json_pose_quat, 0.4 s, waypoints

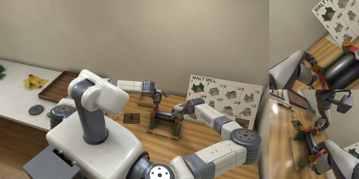R 586 -41 875, -1 0 -100, 48 88 -1, 30, tips 15 24 124, 24 69 125, 6 69 126, -10 41 66, -22 40 59. L 637 131 875, 1 -1 -100, -98 -20 0, 30, tips 15 -25 124, 24 -70 125, 6 -69 125, -10 -39 65, -22 -40 59. Base. Camera -201 -365 1780, 61 49 -63, 60 -80 -3
{"right": {"position": [0.586, -0.041, 0.875], "rotation": [0.004, -0.249, -0.968, 0.003], "gripper": 0.030, "thumb": [0.015, 0.024, 0.124], "index": [0.024, 0.069, 0.125], "middle": [0.006, 0.069, 0.126], "ring": [-0.010, 0.041, 0.066], "little": [-0.022, 0.040, 0.059]}, "left": {"position": [0.637, 0.131, 0.875], "rotation": [0.001, 0.773, -0.634, 0.005], "gripper": 0.030, "thumb": [0.015, -0.025, 0.124], "index": [0.024, -0.070, 0.125], "middle": [0.006, -0.069, 0.125], "ring": [-0.010, -0.039, 0.065], "little": [-0.022, -0.040, 0.059]}, "base": [0.000, 0.000, 0.000]}

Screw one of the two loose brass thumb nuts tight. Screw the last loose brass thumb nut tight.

{"right": {"position": [0.586, -0.042, 0.875], "rotation": [0.001, 0.072, -0.997, 0.004], "gripper": 0.031, "middle": [0.006, 0.070, 0.126], "little": [-0.021, 0.039, 0.060]}, "left": {"position": [0.639, 0.131, 0.875], "rotation": [0.002, 0.935, -0.356, 0.003], "index": [0.024, -0.069, 0.125], "ring": [-0.010, -0.040, 0.066], "little": [-0.021, -0.039, 0.060]}}
